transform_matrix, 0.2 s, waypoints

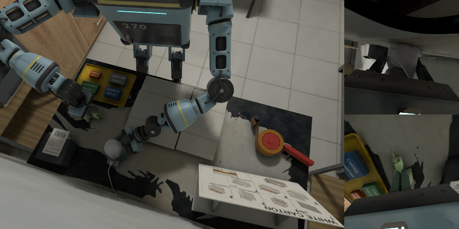R 395 -258 814, -1 -1 -100, 98 -20 -1, 4. L 553 -114 787, 47 -78 -41, 86 51 1, 70. Base. Camera 760 174 1727, -39 -6 -92, -10 100 -2
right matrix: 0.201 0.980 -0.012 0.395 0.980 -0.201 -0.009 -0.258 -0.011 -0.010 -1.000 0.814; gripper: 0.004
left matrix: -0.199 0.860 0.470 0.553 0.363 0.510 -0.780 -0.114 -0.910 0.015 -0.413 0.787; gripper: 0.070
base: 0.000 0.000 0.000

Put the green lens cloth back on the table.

right matrix: 0.201 0.980 -0.011 0.395 0.980 -0.201 -0.008 -0.259 -0.010 -0.009 -1.000 0.768; gripper: 0.044
left matrix: -0.197 0.859 0.472 0.554 0.358 0.511 -0.781 -0.115 -0.912 0.015 -0.409 0.786; gripper: 0.060
